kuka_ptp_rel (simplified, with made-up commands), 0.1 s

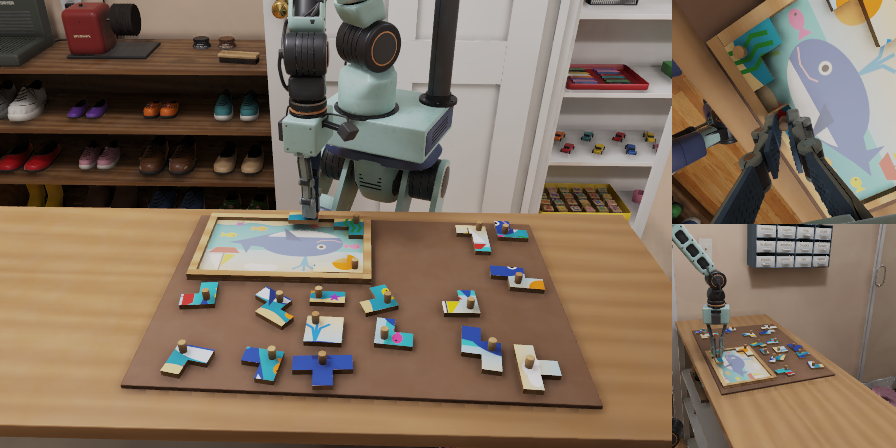R joints 26 18 38 128 -18 38 -74, 390 47 61, 0 0 -100, 99 14 0, 10. Torso joints 308. Base. Camera 1217 507 618, -76 -37 -54, -44 90 0

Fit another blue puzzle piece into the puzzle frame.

PTP_REL {A1 -0.38, A2 0.47, A3 -0.37, A4 0.18, A5 -0.54, A6 -0.55, A7 0.48}
GRIP(0.0)
